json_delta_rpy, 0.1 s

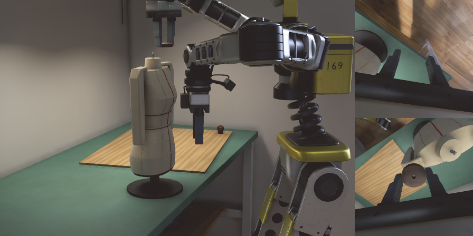R 400 -63 434, 0 -1 -100, 63 77 -1, 46. L 320 200 207, 0 0 -100, 0 100 0, 52. Base. Camera 428 1486 524, -4 -98 -20, -100 4 0

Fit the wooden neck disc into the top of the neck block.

{"right": {"position": {"x": 8.9, "y": 20.2, "z": 0.6}, "rotation": {"roll": -0.1, "pitch": 0.0, "yaw": 0.2}, "grip": 0.33}}
